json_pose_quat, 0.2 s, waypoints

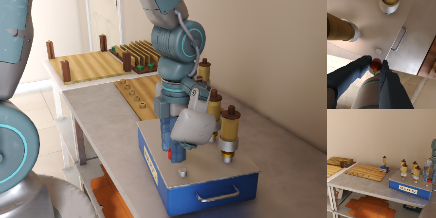R 327 199 158, 0 0 -100, 30 -95 0, 26. Base. Camera 234 -446 572, 9 90 -43, 99 -10 -1
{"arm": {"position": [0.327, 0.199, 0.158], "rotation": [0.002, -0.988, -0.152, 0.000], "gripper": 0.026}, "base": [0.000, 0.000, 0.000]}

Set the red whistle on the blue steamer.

{"arm": {"position": [0.334, 0.207, 0.132], "rotation": [0.003, -0.988, -0.152, -0.002], "gripper": 0.000}}
